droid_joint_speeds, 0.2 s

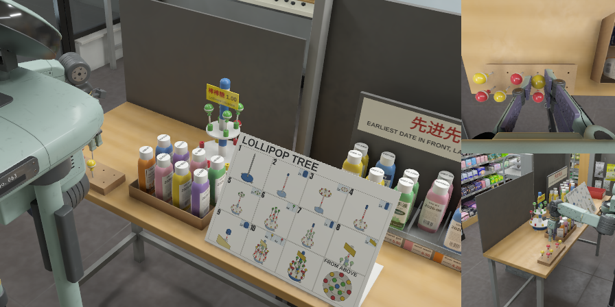R joints -102 108 78 126 73 83 -23, 560 217 117, 12 2 -99, -6 -100 -2, 23. Torso joints 619. Base. Camera -383 -745 946, 74 39 -55, 49 -87 4

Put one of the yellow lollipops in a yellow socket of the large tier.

[0.21, 0.07, -0.11, -0.16, -0.14, 0.11, -0.30, 0.86, 0.001, 0.000, 0.000, 0.00]
